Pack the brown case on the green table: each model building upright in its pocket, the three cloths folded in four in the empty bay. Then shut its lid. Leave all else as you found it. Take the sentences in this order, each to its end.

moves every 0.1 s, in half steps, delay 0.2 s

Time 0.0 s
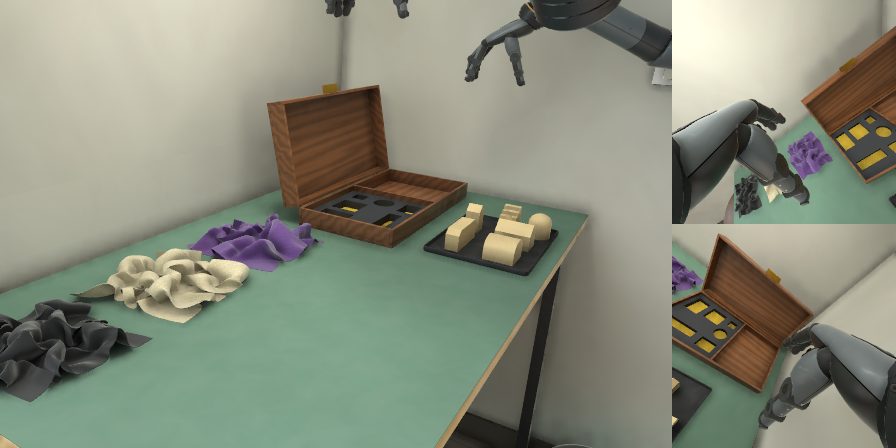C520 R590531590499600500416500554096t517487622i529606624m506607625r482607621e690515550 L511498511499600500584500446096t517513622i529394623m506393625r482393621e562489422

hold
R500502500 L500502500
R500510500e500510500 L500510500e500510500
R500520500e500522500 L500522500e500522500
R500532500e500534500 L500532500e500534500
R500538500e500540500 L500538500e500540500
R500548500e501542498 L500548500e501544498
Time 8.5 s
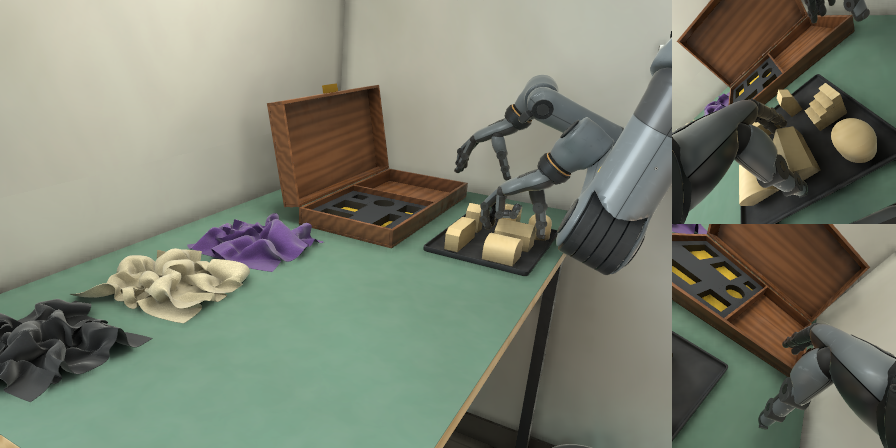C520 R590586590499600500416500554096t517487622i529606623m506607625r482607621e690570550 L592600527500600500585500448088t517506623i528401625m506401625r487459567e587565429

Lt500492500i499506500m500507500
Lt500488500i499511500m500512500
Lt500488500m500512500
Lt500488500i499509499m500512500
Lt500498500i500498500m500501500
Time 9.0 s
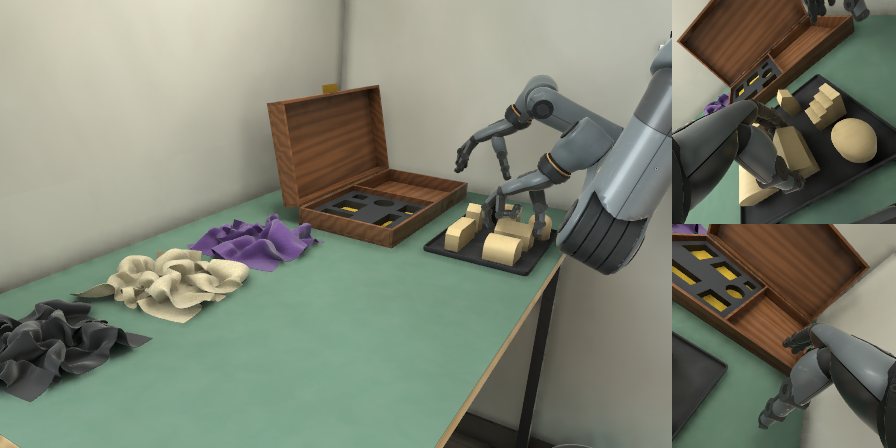C520 R590586590499600500416500554096t517487622i529606624m506607625r482607621e690570550 L592600527500600500585500448071t517497624i528409625m506410625r487459567e588565429

Lt500491500i500501500m500502499r500500499
Lt500485500i500503500m500505499r500500497
Lt500482499i500507500m500508499
Lt501484500m500509500r500500497
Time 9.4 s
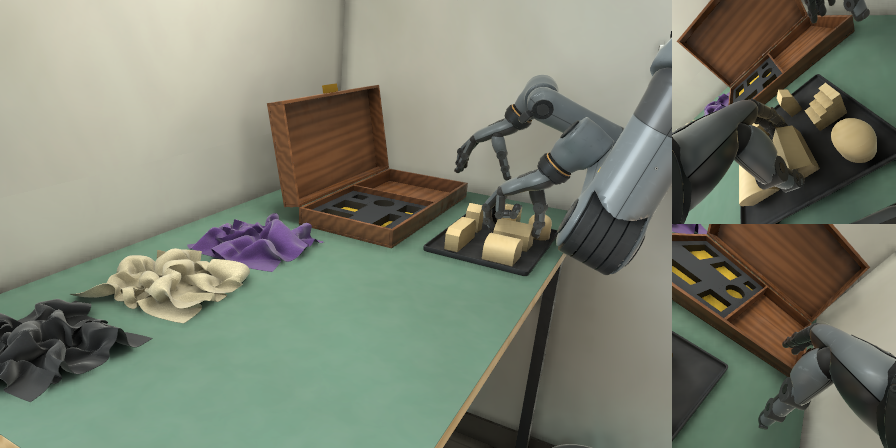C520 R590586590499600500416500554096t517487622i529606623m506607625r482607621e690570550 L592600527500600500585500448069t517495623i528410625m506410624r487459566e587565429

Lt501483499i499508500m500511499r500500497
Lr500500497
Lr500500497
hold
Lr500499497
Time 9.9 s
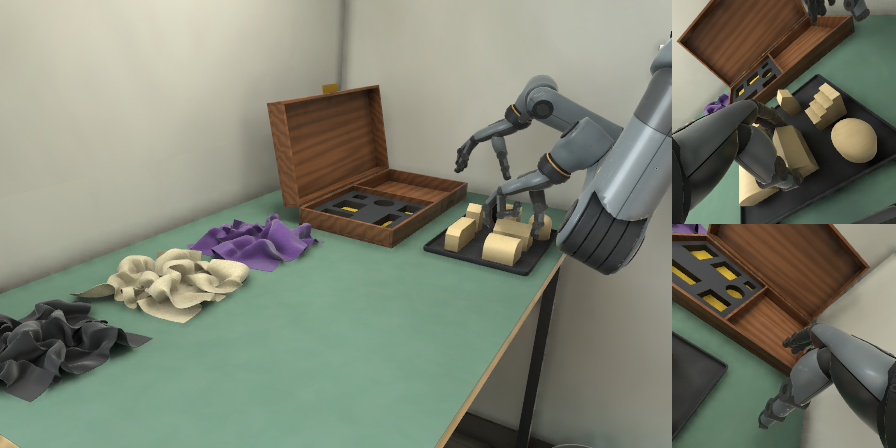C520 R590586590499600500416500554096t517487622i529606624m506607625r482607621e690570550 L592600527500600500585500448067t517494624i527411625m506411624r487459562e587565429

L500498500
L500490500
L500480500t502483499r500499498
L500470500
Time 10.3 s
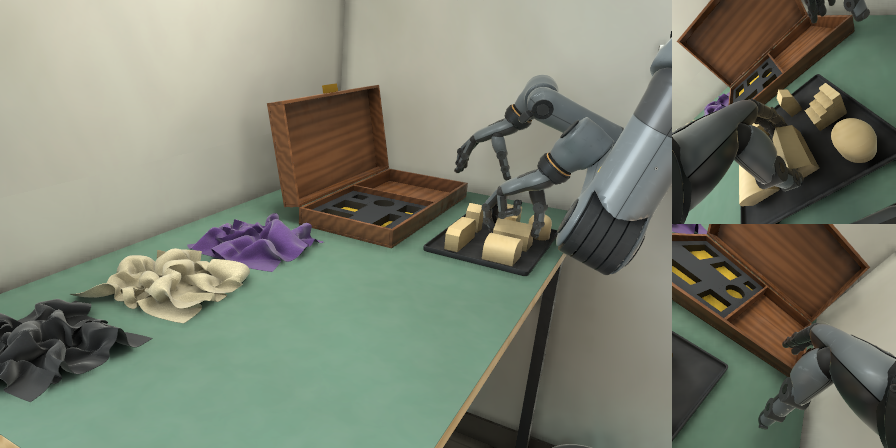C520 R590586590499600500416500554096t517487622i529606624m506607625r482607621e690570550 L592600527500600500585500448067t517494623i527411625m506411624r487458558e587565429

L500458500e491498509
L500446500e489496515
L498436499e491498520
L488436501
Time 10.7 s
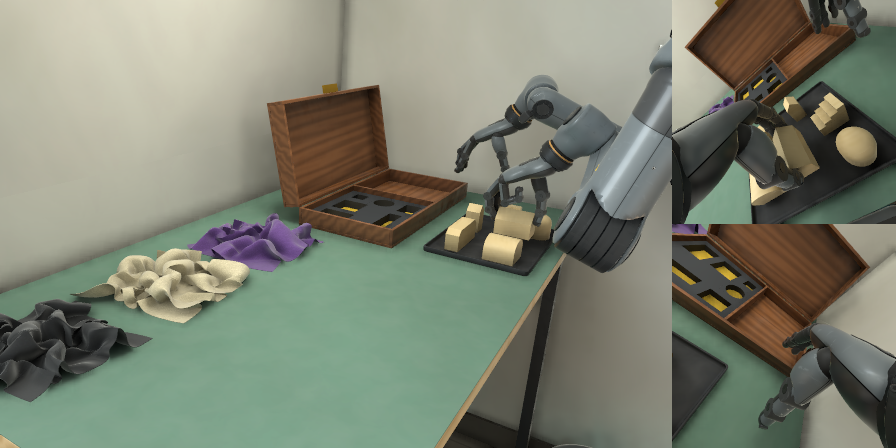C520 R590586590499600500416500554096t517487622i529606623m506607625r482607621e690570550 L592593527500600500585500448067t517494623i527411625m506411624r486458556e587565430

L475444506
L452460513
L430482518
L415494520
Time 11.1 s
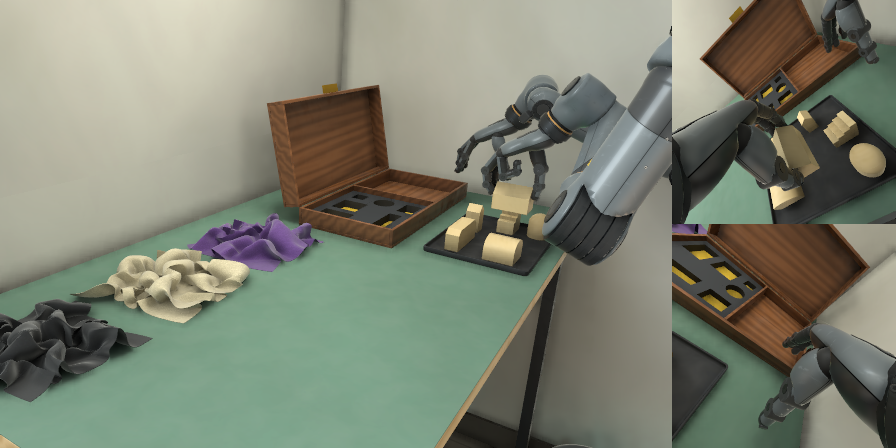C520 R590586590499600500416500554096t517487622i529606623m506607625r482607621e690570550 L588580528500600500585500448067t517494623i527411625m506411624r486458556e585565434

L414496519e468480498
L415496520e467480500
L416496518e470482503
L416496518e473482505
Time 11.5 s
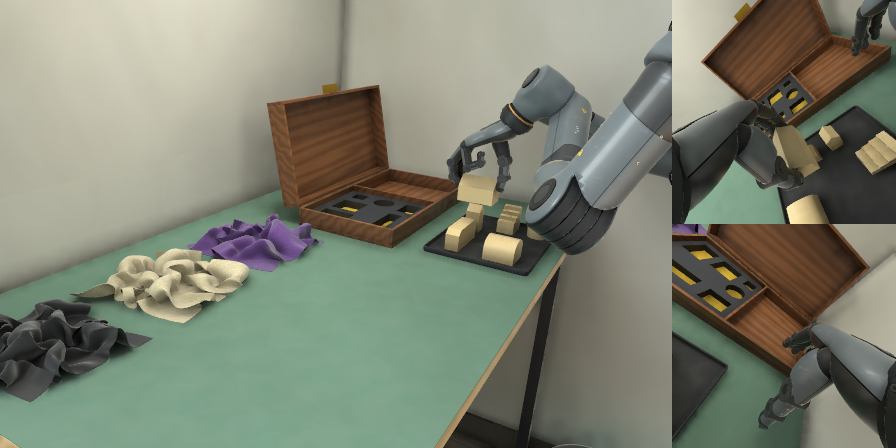C520 R590586590499600500416499554096t517487622i529606623m506607625r482607621e690570550 L570578533500600500585500448067t517494623i527411625m506411624r486458556e579561435

L415494520
L413496521
L415498520
L417500521
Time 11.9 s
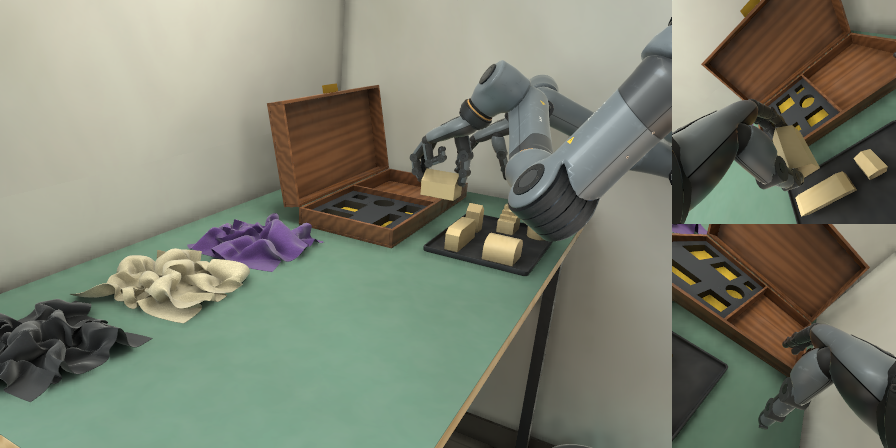C520 R590586590499600500416499554096t517487622i529606623m506607625r482607621e690570550 L551577537500600500585499448067t517494623i527411625m506411624r486458556e573557437

L417504521
L415508520e474476517
L415510520
L415510522
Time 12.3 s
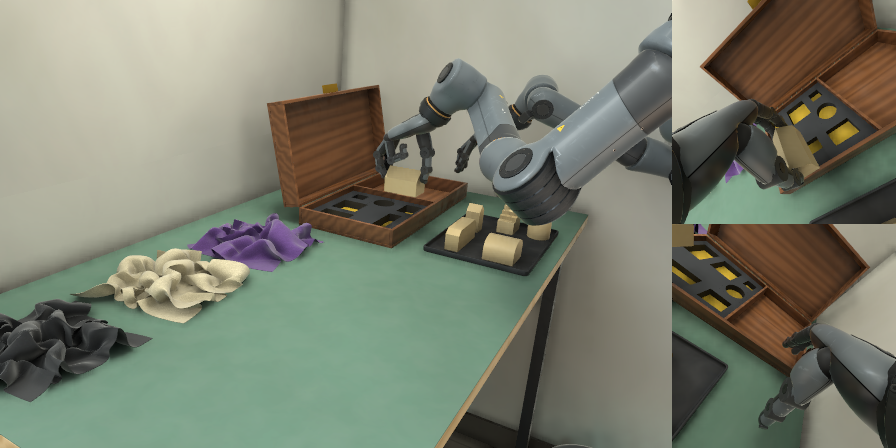C520 R590586590499600500416499554096t517487622i529606623m506607625r482607621e690570550 L533578541500600500585499448067t517494623i527411625m506411624r486458556e568553441

L416512523
L419512522500502500500
L419510522
L430516518501500503500
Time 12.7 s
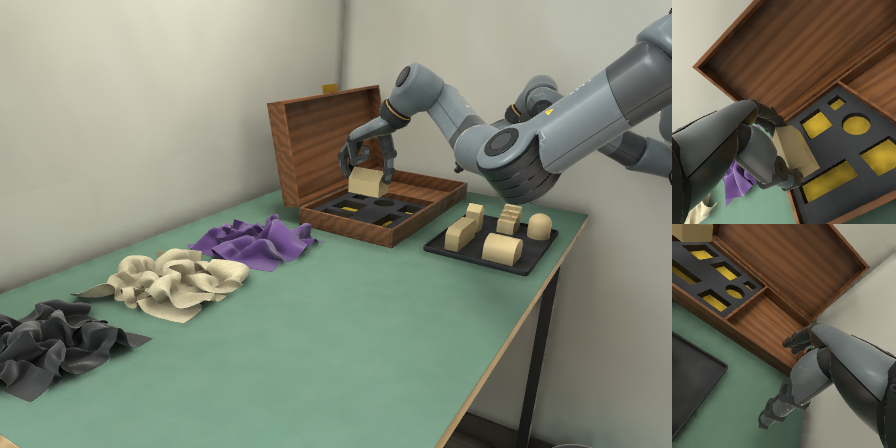C520 R590586590499600500416500554096t517487622i529606623m506607625r482607621e690570550 L514580546501600500585499448067t517494623i527411625m506411624r486458556e563548447

L447524515
L467534509
L484538506
L493536501
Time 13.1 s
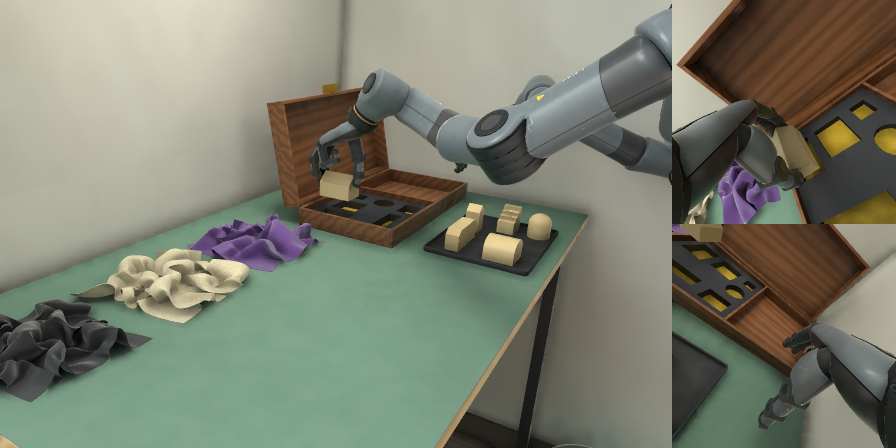C520 R590586590499600500416500554096t517487622i529606623m506607625r482607621e690570550 L500584550500600500585499447067t517494623i527411625m506411624r486458556e560543455

L497528501
L500518500
L500506500t500483499
L500500500
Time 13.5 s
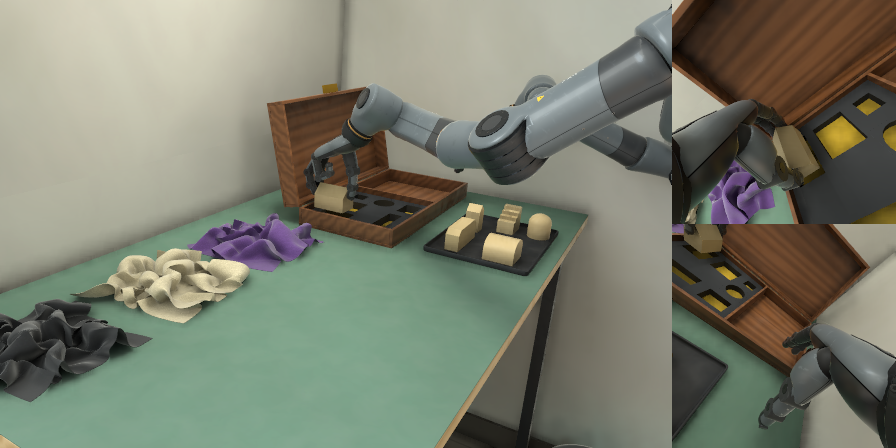C520 R590586590499600500416500554096t517487622i529606623m506607625r482607621e690570550 L498591550500600500585500447067t517494623i527411625m506411624r486458556e562544457

hold
hold
hold
L501502498
L504502497
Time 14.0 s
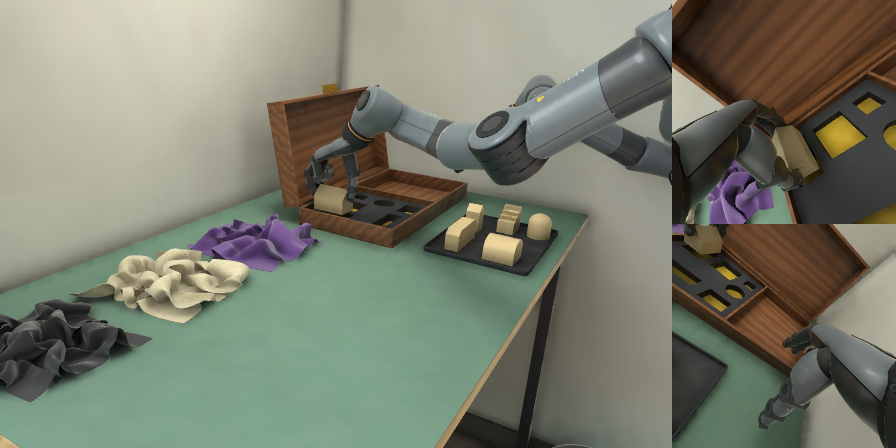C520 R590586590499600500416500554096t517487622i529606623m506607625r482607621e690570550 L498592550500600500585500447067t517494623i527411625m506411624r486458556e562544457

L504504497
L504504497
L501506498
L501506498
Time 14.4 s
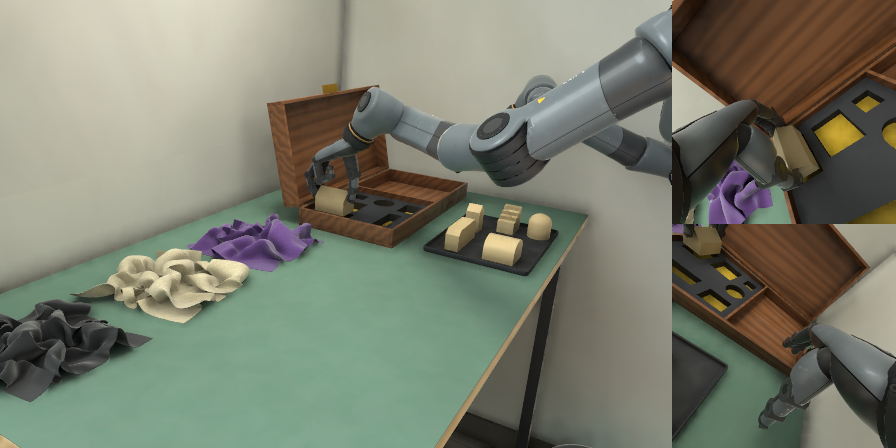C520 R590586590499600500416500554096t517487622i529606623m506607625r482607621e690570550 L498592549500600500585500447067t517494623i527411625m506411624r486458556e562544457

L501506498
L502506501
L500506500
L500506500
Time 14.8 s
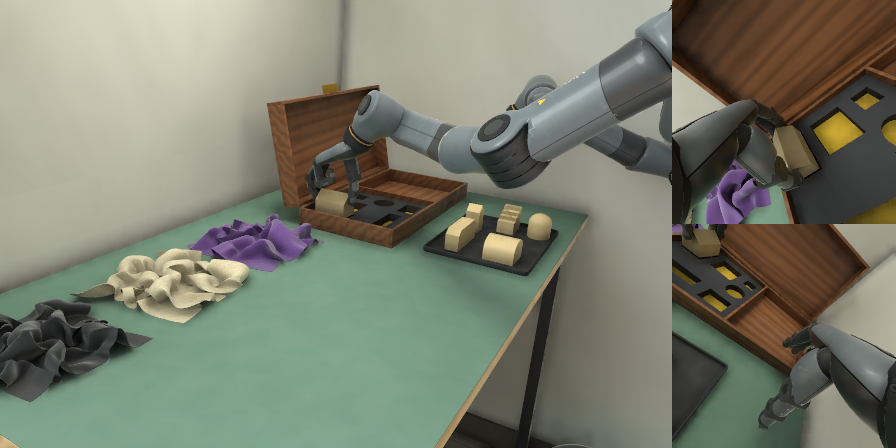C520 R590586590499600500416500554096t517487622i529606623m506607625r482607621e690570550 L499594549500600500585500447067t517494623i527411625m506411624r486458556e562545456

L500506500
L502506501
L502506501
L500508500
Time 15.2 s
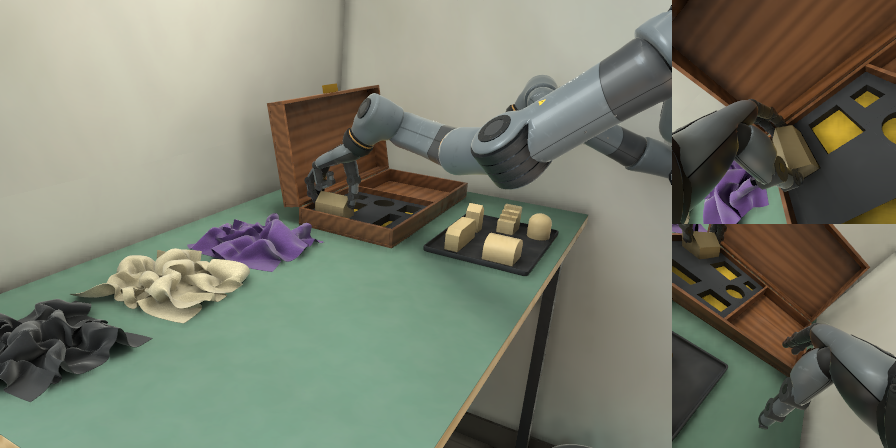C520 R590586590499600500416500554096t517487622i529606623m506607625r482607621e690570550 L499595549500600500585500447067t517494623i527411625m506411624r486458556e563545457

L500508500
L501506498
L501506498
L500506500
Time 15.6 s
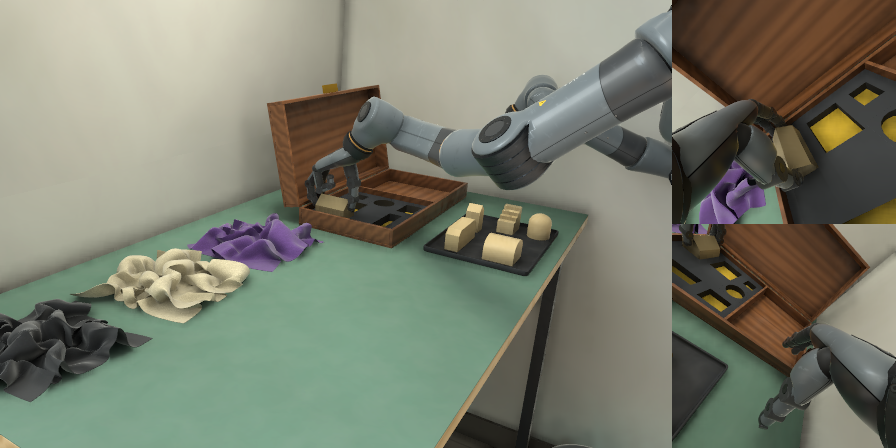C520 R590586590499600500416500554096t517487622i529606623m506607625r482607621e690570550 L499597549500600500585500447067t517494623i527411625m506411624r486458556e563545457

L500506500t502483499e496496498
L500504500
L500504500
L500504500
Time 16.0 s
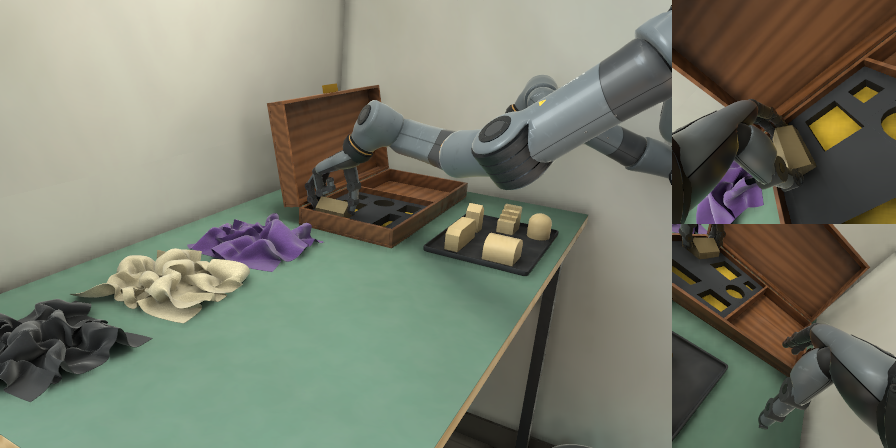C520 R590586590499600500416500554096t517487622i529606624m506607625r482607621e690570550 L499599549500600500585500447067t517494623i527411625m506411624r486458556e563545457

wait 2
Lt501485500i500506501m500508500
Lt500494500i500503500m500503500
Lt500501500i500499500m500499500
Lt500501500m500499500
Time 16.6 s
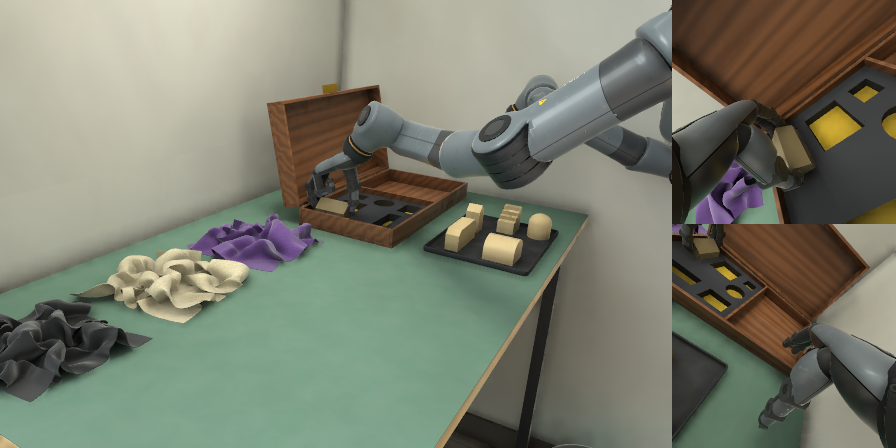C520 R590586590499600500416500554096t517487622i529606624m506607625r482607621e690570550 L499599549500600500585500447068t517495623i527411625m506411625r486458556e563545457

L503502499t500501500i500498500m500498500
Lt500502500i500498500m500498500
L500500500t500505500i500495500m500496500
Li500497500r500501505
Lt500503500i500499500m500498500
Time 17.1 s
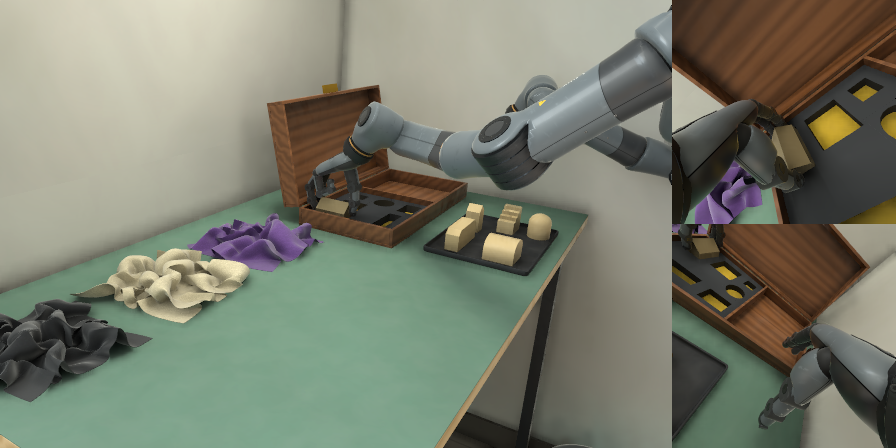C520 R590586590499600500416500554096t517487622i529606623m506607625r482607621e690570550 L499599549500600500585500447072t517497623i528408625m506408624r486458556e563545457

Lr500500506
Lr500501505
Lt500499500r500501505
L501498498
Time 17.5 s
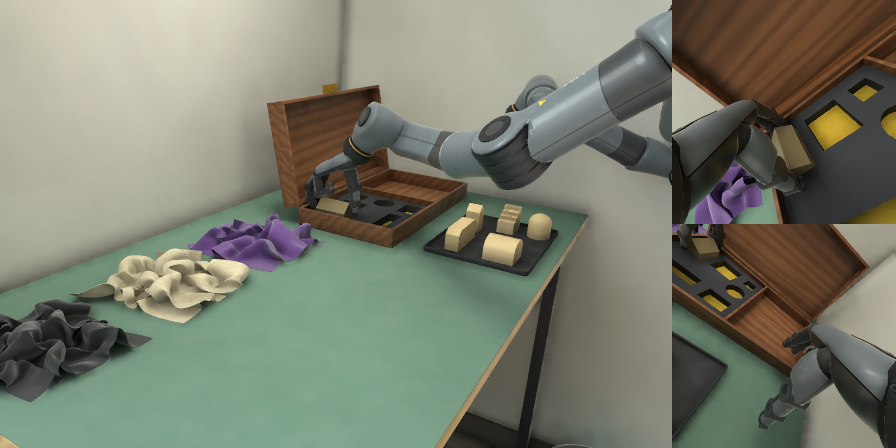C520 R590586590499600500416500554096t517487622i529606624m506607625r482607621e690570550 L499599549500600500585500447079t517501623i528406625m506406624r487458561e563545457

hold
hold
hold
L500490500
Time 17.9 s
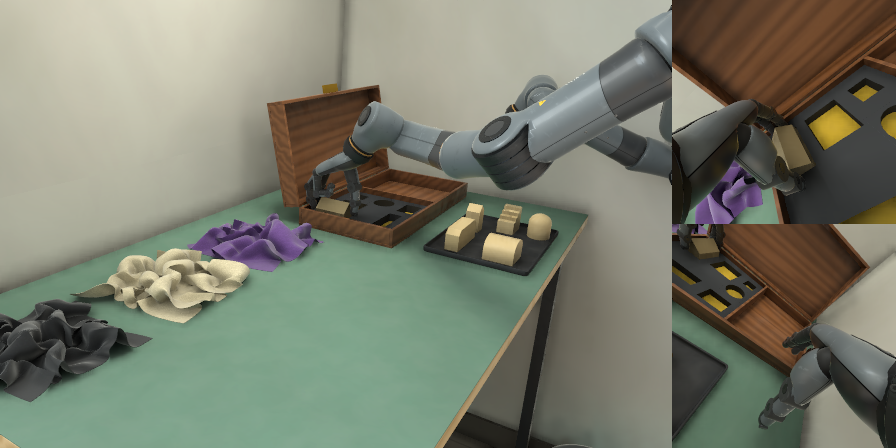C520 R590586590499600500416500554096t517487622i529606623m506607625r482607621e690570550 L499599549500600500585500447078t517500623i528406625m506406624r487459566e563545457

L500478500
L500466500
L500458500
L503448499
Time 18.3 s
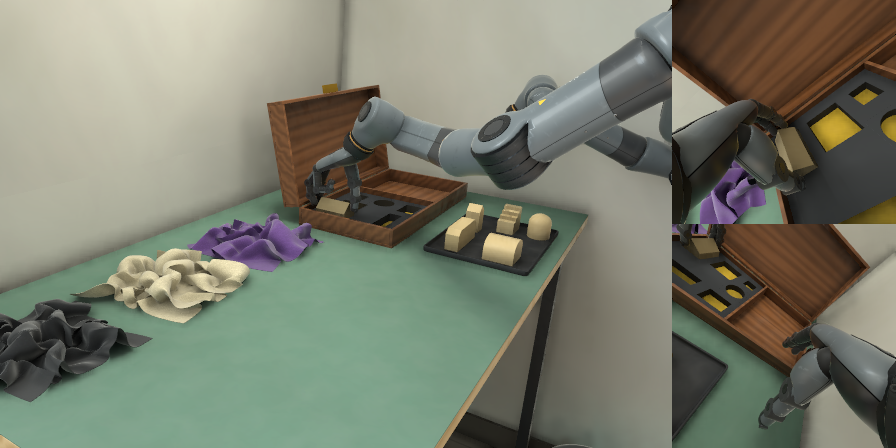C520 R590586590499600500416500554096t517487622i529606623m506607625r482607621e690570550 L499596549500600500585500447078t517500623i528406625m506406624r487459566e563545456

L511446494
L533458482
L556472471
L570484464e509522447
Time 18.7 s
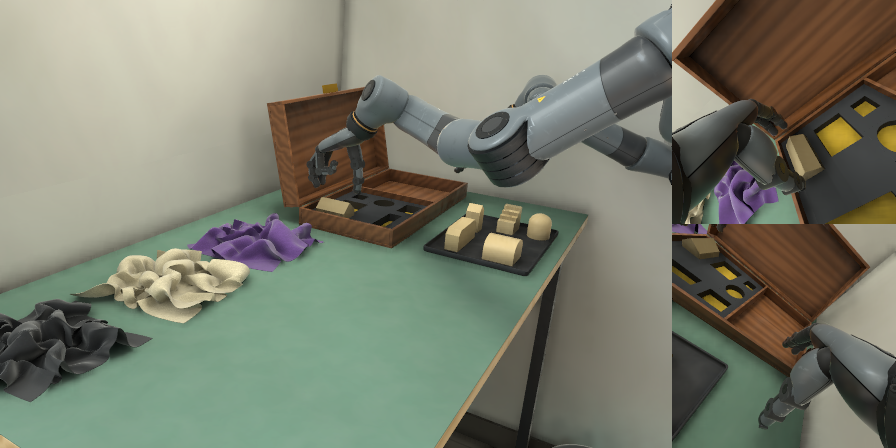C520 R590586590499600500416500554096t517487622i529606623m506607625r482607621e690570550 L501585548500600500585500447078t517500623i528406625m506406624r487459566e561544454

L573490462
L576492461
L578490461
L578490461
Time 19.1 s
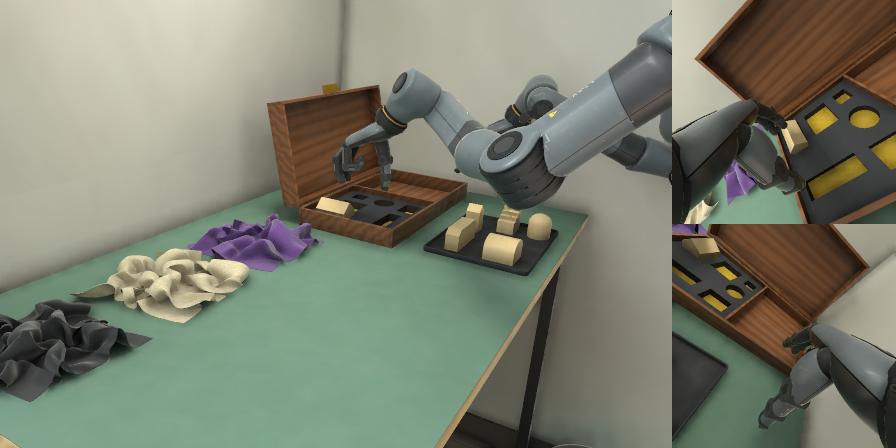C520 R590586590499600500416500554096t517487622i529606623m506607625r482607621e690570550 L516582541499600500585501447078t517500623i528406625m506406624r487459566e563548443

L576492461
L576496461
L577500463499500497500e523514460
L577504463
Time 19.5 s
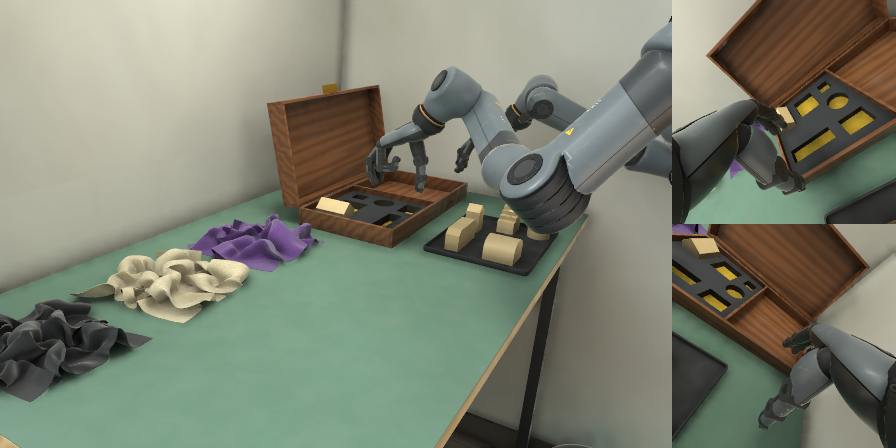C520 R590586590499600500416500554096t517487622i529606623m506607625r482607621e690570550 L533580532499600500585501447078t517500623i528406625m506406624r487459566e568553433

L577508463
L579510464
L577510463
L577508463
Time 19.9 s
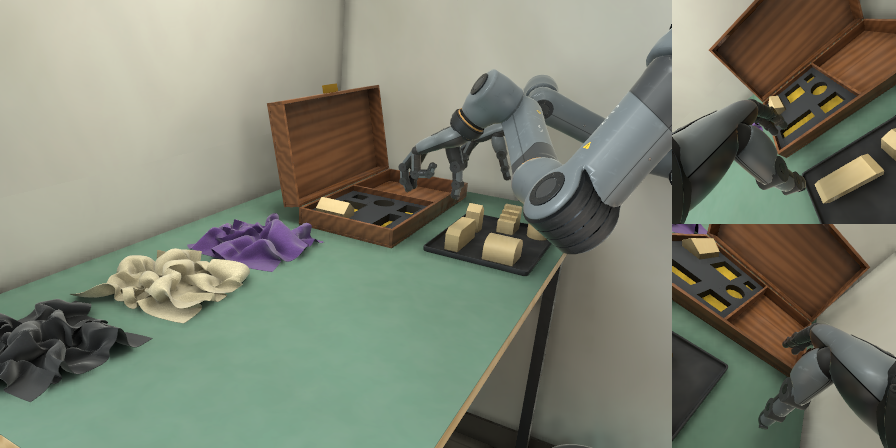C520 R590586590499600500416500554096t517487622i529606623m506607625r482607621e690570550 L549580524500600500585500447078t517500623i528406625m506406624r487459566e574557425

L577508463e530508465
L577510463e527504466
L576510465
L569514466
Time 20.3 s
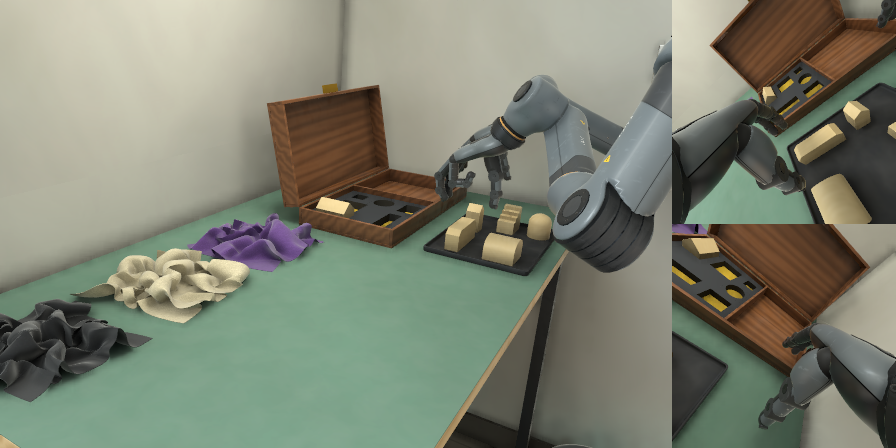C520 R590586590499600500416500554096t517487622i529606623m506607625r482607621e690570550 L566582516500600500585500447078t517500623i528406625m506406624r487459566e582559417

L559524473
L536542484
L514554493
L503554499
